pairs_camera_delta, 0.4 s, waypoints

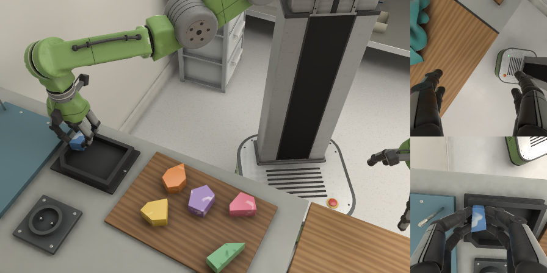R -313 -2 1028, 0 62 79, 95 25 -19, 18, tips 18 -17 146, 18 17 147, -18 21 147, -18 -21 147. L 384 110 834, -16 62 77, -16 -78 60, 126, tips 18 74 147, 18 -74 147, -18 -74 147, -18 74 147. Base. Camera 852, 0 -62 -79

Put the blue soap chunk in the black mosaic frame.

R: position x=+0 y=+0 z=+0 rotation rx=-0.2 ry=-0.3 rz=+0.0 grip=+8 thumb thumb_x=+0 thumb_y=-5 thumb_z=+0 index index_x=+0 index_y=+6 index_z=+0 middle middle_x=+0 middle_y=+5 middle_z=+0 ring ring_x=+0 ring_y=-5 ring_z=+0 | L: position x=+0 y=+0 z=+0 rotation rx=+0.0 ry=+0.0 rz=+0.0 | base forward=+0 left=+0 turn_left=+0.0
